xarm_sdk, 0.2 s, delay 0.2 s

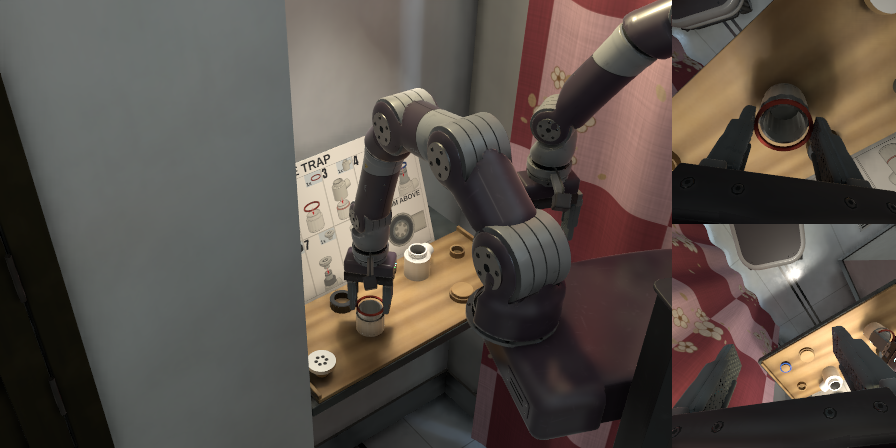R 283 49 332, 0 0 -100, 0 100 0, 94. L 448 300 80, 0 0 -100, 42 91 0, 57. Base. Camera -700 585 1182, 78 -15 -61, -21 -98 -2
right.set_servo_cartesian([283.0, 49.0, 332.3, -179.9, -0.1, -180.0])
right.set_gripper_position(850)
left.set_servo_cartesian([447.7, 300.3, 80.3, 180.0, 0.1, 155.1])
left.set_gripper_position(513)
base.move(0.0, 0.0, 0.0)

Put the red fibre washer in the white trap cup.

right.set_servo_cartesian([283.1, 48.7, 332.3, -179.9, 0.0, -180.0])
left.set_servo_cartesian([448.1, 300.3, 65.5, 179.9, 0.2, 155.2])
left.set_gripper_position(442)
base.move(0.0, 0.1, 0.0)
